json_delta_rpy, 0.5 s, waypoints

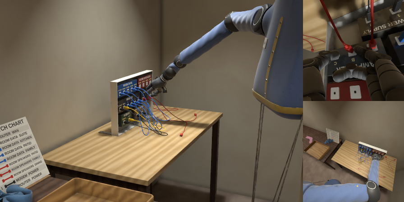R 602 -1112 1003, 57 -45 -69, 73 66 17, 18, tips 0 -48 173, 15 10 178, -15 -25 119. Base. Camera 654 1443 1573, -3 -97 -23, -100 3 0

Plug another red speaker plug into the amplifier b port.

{"arm": {"position": {"x": -7.6, "y": 6.0, "z": 2.2}, "rotation": {"roll": -0.2, "pitch": -0.4, "yaw": -0.1}, "grip": 0.16, "thumb": {"thumb_x": 0.0, "thumb_y": -0.6, "thumb_z": 0.2}, "index": {"index_x": 0.0, "index_y": 12.6, "index_z": 2.6}, "middle": {"middle_x": 0.0, "middle_y": 0.0, "middle_z": -0.2}}, "base": {"forward": 0.1, "left": -0.1, "turn_left": 0.0}}
